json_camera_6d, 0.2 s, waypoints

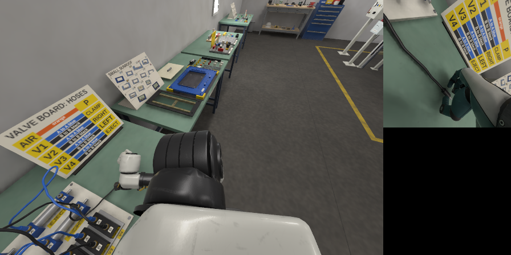R -321 198 718, 13 38 92, -93 -27 24, 12, tips 17 28 107, 17 67 108, 6 43 74, -10 40 66, -22 39 60. Base. Head -85 49. Camera 680, 0 -66 -76
{"arm": {"position": [-0.321, 0.198, 0.718], "rotation": [-0.343, 0.883, -0.320, -0.931, -0.274, 0.242], "gripper": 0.012, "thumb": [0.017, 0.028, 0.107], "index": [0.017, 0.067, 0.108], "middle": [0.006, 0.043, 0.074], "ring": [-0.010, 0.040, 0.066], "little": [-0.022, 0.039, 0.060]}, "base": [0.000, 0.000, 0.000], "head": [-1.482, 0.853]}

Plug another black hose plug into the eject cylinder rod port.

{"arm": {"position": [-0.321, 0.201, 0.722], "rotation": [-0.344, 0.883, -0.321, -0.931, -0.275, 0.241], "gripper": 0.013, "thumb": [0.017, 0.028, 0.107], "index": [0.017, 0.067, 0.108], "middle": [0.006, 0.044, 0.075], "ring": [-0.010, 0.040, 0.067], "little": [-0.021, 0.039, 0.060]}, "base": [0.000, 0.000, 0.000], "head": [-1.481, 0.853]}
